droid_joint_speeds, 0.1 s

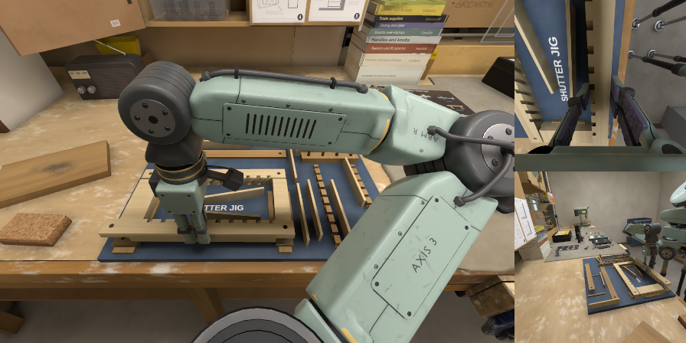R joints 54 110 -55 137 128 -95 1, 463 110 75, 0 3 -100, -100 -1 0, 32. Torso joints 598. Base. Head 0 44. Camera 238 0 432, 72 0 -69, 0 -100 0

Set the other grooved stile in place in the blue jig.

[0.00, -0.04, -0.08, 0.08, -0.08, 0.06, 0.04, 0.84, 0.000, 0.000, 0.000, 0.00, 0.00, 0.00]
